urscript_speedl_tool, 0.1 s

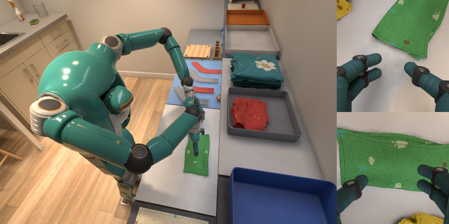R 77 797 533, 7 100 1, 0 -1 100, 68, tips 0 -44 145, 12 42 146, -12 42 146. L 103 824 723, 19 73 -66, -96 0 -27, 31, tips 0 25 146, 12 -23 146, -12 -23 147. Base. Camera 877, -5 71 70, 100 7 0

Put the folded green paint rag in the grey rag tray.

speedl(in_tool([-0.031, 0.018, 0.072, -0.03, 0.17, 0.37]), a=5) # right
rq_move(116) # right
set_thumb([0.000, 0.000, 0.000]) # right
set_index([0.000, 0.000, 0.000]) # right
set_middle([0.000, 0.000, 0.000]) # right
speedl(in_tool([0.000, 0.000, 0.000, 0.00, 0.00, 0.00]), a=5) # left
rq_move(192) # left
set_thumb([0.000, 0.000, 0.000]) # left
set_index([0.000, 0.000, 0.000]) # left
set_middle([0.000, 0.000, 0.000]) # left
set_base([0.000, 0.000, 0.00])
